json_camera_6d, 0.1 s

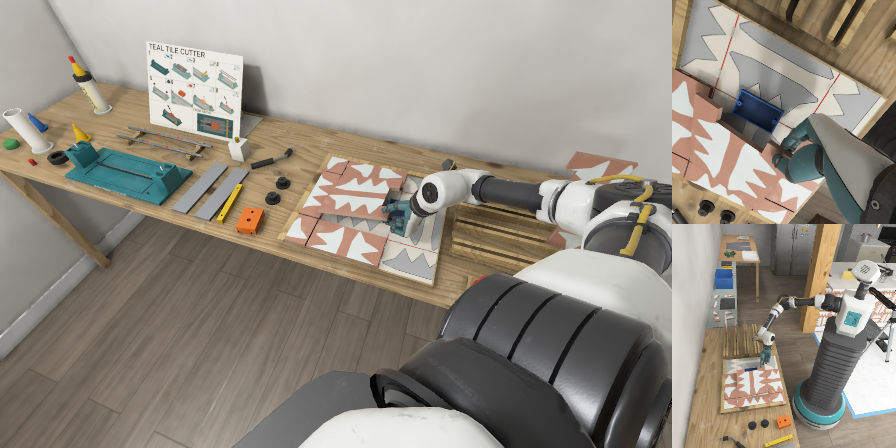R 135 -28 838, -72 -9 68, 46 67 58, 2, tips 20 40 123, 17 59 126, 6 56 127, -10 43 56, -22 42 51. Base. Head -40 50. Camera 706, 0 -64 -77
{"arm": {"position": [0.135, -0.028, 0.838], "rotation": [0.511, -0.734, 0.448, 0.464, 0.674, 0.575], "gripper": 0.002, "thumb": [0.020, 0.040, 0.123], "index": [0.017, 0.059, 0.126], "middle": [0.006, 0.056, 0.127], "ring": [-0.010, 0.043, 0.056], "little": [-0.022, 0.042, 0.051]}, "base": [0.000, 0.000, 0.000], "head": [-0.698, 0.871]}

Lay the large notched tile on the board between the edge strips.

{"arm": {"position": [0.137, -0.024, 0.841], "rotation": [0.498, -0.726, 0.474, 0.450, 0.684, 0.575], "gripper": 0.000, "thumb": [0.021, 0.067, 0.109], "index": [0.020, 0.039, 0.118], "middle": [0.005, 0.040, 0.117], "ring": [-0.010, 0.043, 0.055], "little": [-0.021, 0.041, 0.052]}, "base": [0.000, 0.000, 0.000], "head": [-0.698, 0.871]}
